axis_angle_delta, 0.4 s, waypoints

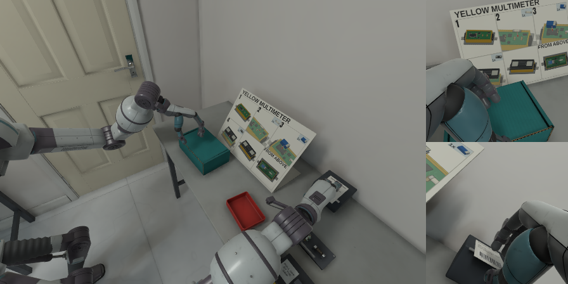R 1113 -410 894, 69 7 -72, 72 8 69, 34, tips 22 31 153, 30 85 155, 6 85 155. L 797 53 947, 7 -42 -91, -99 -13 -1, 63, tips 21 -16 153, 29 -100 155, 6 -100 154. Base. Camera 567 -559 1516, 35 64 -68, 88 -47 1

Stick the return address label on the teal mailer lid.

right position: 2.0 0.2 -1.2; rotation: 0.07 -1.00 -0.02 2.4; gripper: 3.4; thumb: 0.0 -0.1 0.0; index: 0.0 -0.1 0.0
left position: 0.0 0.1 0.0; thumb: 0.0 0.1 0.0; index: 0.0 0.0 0.0; middle: 0.0 0.0 0.0
base: 0.0 0.0 0.0
